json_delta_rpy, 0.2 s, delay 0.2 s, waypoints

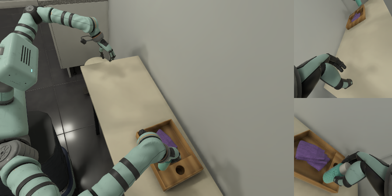R 626 -399 971, -1 0 -100, 98 -18 -1, 31, tips 13 19 104, 18 63 105, 3 61 105. L 588 268 922, 1 0 -100, -75 66 -1, 32, tips 12 -17 104, 18 -61 105, 3 -62 105. Base. Camera 352 -586 1690, 35 52 -78, 91 -40 14

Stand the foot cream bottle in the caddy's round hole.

{"right": {"position": {"x": 66.3, "y": -34.4, "z": -6.9}, "rotation": {"roll": -0.3, "pitch": -0.6, "yaw": -8.8}, "grip": 0.20, "thumb": {"thumb_x": 0.9, "thumb_y": 19.3, "thumb_z": -5.2}, "index": {"index_x": -0.7, "index_y": -11.0, "index_z": -2.0}, "middle": {"middle_x": 0.7, "middle_y": -8.9, "middle_z": -2.5}}, "left": {"position": {"x": -0.6, "y": 0.8, "z": 0.1}, "rotation": {"roll": -0.6, "pitch": 0.2, "yaw": 0.1}, "thumb": {"thumb_x": 0.1, "thumb_y": 1.2, "thumb_z": 0.2}, "middle": {"middle_x": -0.3, "middle_y": -0.2, "middle_z": -0.1}}, "base": {"forward": -0.1, "left": 0.1, "turn_left": 0.0}}
